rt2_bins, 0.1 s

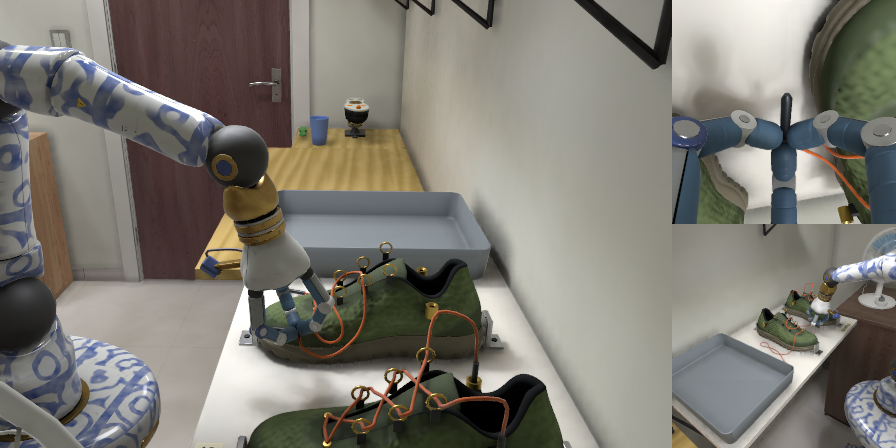R 488 -6 1148, 27 6 -96, 55 81 20, 4, tips 0 -10 132, 9 6 132, -8 4 131. Base. Camera 642 -643 1567, -15 92 -37, 99 17 1

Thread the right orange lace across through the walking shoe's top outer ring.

0 130 132 133 131 127 113 255 128 128 128 128 128 128 129 127 128 128 128 128
